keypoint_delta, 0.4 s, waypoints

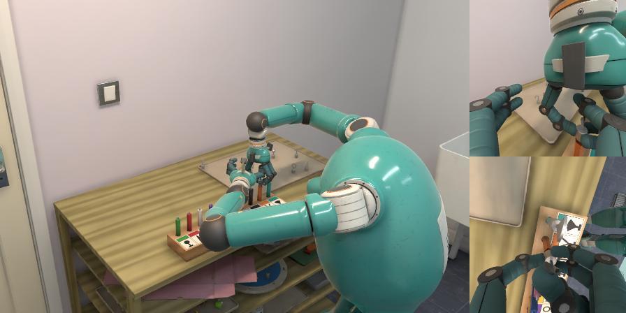R 113 861 1515, 9 99 -6, 82 -11 -57, 5, tips 0 -11 129, 12 12 131, -12 10 130. L 66 801 1534, 17 5 98, 98 7 -17, 79, tips 0 49 146, 12 -48 147, -12 -48 147. Base. Camera 977, 1 45 89, 100 -3 0

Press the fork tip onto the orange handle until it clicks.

R497503501509499494500499500t500503498i500495498m500498499 L499509515505501499496500500t500500500i500500500m500500500 B500500500
